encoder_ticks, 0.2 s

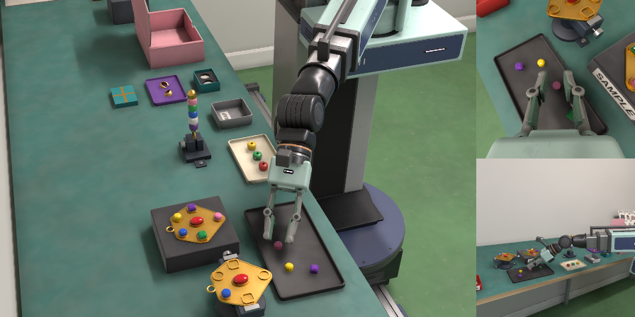R joints 41 81 29 33 14 -32 162, 590 -427 39, 65 -40 -65, -52 -85 0, 27. Torso joints 580. Camera 1377 -742 858, -76 23 -61, 29 96 0
2511,2967,29,33,2202,1684,3897,27,580

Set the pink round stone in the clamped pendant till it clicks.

2513,2960,30,34,2207,1689,3890,27,580
